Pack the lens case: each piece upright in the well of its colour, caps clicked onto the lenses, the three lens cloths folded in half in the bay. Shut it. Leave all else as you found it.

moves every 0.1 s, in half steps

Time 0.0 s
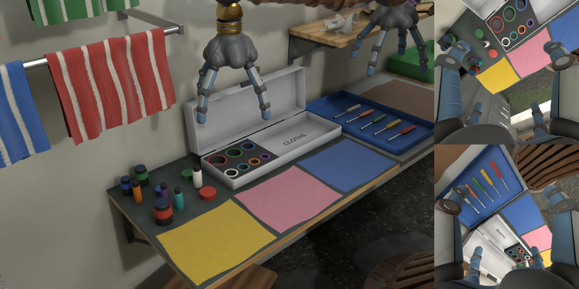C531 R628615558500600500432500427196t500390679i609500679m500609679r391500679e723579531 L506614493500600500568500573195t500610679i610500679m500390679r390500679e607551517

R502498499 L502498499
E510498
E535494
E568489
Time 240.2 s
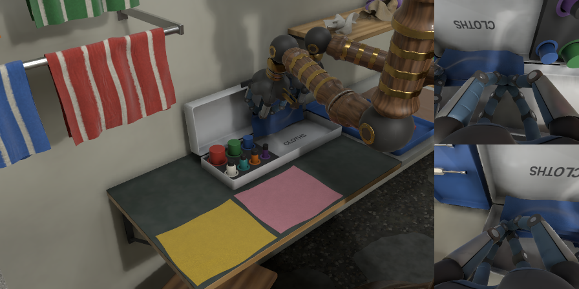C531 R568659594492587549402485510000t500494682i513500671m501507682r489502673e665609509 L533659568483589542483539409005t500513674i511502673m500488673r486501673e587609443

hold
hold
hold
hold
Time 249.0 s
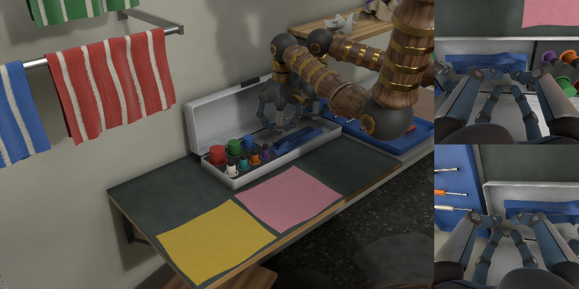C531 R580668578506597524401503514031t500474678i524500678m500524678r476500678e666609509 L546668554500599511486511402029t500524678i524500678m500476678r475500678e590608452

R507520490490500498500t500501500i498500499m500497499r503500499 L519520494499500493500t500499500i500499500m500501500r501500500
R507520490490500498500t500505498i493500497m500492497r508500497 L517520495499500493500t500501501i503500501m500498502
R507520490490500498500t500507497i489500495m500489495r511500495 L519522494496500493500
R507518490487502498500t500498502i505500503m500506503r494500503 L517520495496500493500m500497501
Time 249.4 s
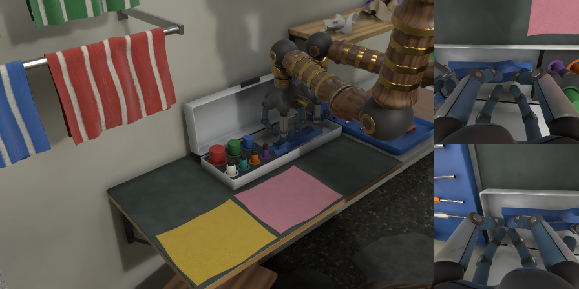C531 R581673576508598516401505514012t500482675i514500673m500513673r487500674e665609509 L551673553505599509486510401028t500524679i524500678m500476679r476500678e590608452

R507520490487502498500 L517520495497500494500t500501500
R506518492490500498500m500511505 L517518495497500494500
R504510493 L512510495
R503502497497500500500 L504502496
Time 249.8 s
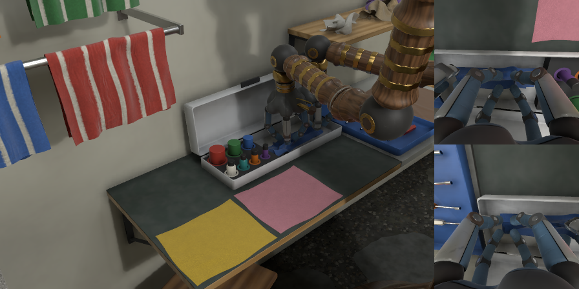C531 R582676575509599510401507514029t500476679i524500679m500524679r476500679e664609511 L553676553508599507487508401030t500525679i524500679m500475679r476500678e590607452

hold
R501498499
hold
R501506499 L500504500
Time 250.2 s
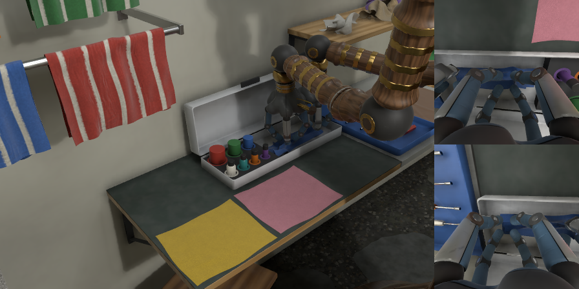C531 R583676575509599510401507514030t500475679i524500679m500524679r475500679e664609511 L553676553508599507487508401030t500525679i524500679m500475679r476500678e590607452

R501512499 L501510499
R501516499 L501512499
R501514499499500501500 L501512499501500499500
R501514499 L501510499e507498507
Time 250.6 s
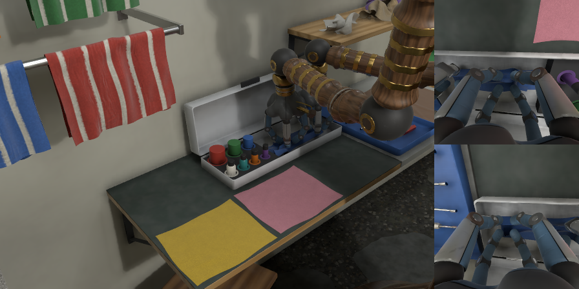C531 R583680575509599509401507514030t500475679i524500679m500524679r475500679e664609511 L553679553509599508487509401030t500525679i524500679m500475679r476500678e590607452

R501514499 L500510497
R501514499499500501500 L503510497
R501514499 L500510497
L501508499
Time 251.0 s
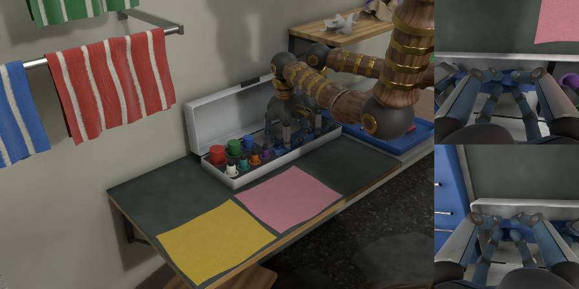C531 R583683575508599508401507514030t500475679i524500679m500524679r475500679e664608511 L553682553509599508487509401030t500525679i524500679m500475679r476500678e591607452

L501502499
Lr499500501
hold
Rt500503500i498500501m500498501r503500500 Lt500497500i498500500m500503500r502500500
Rt500505500i496500500m500496500r506500500 L502500496t500495500i496500500m500505500r505500500
R502500496t500505500i495500500m500495500 Lm500505500r505500500
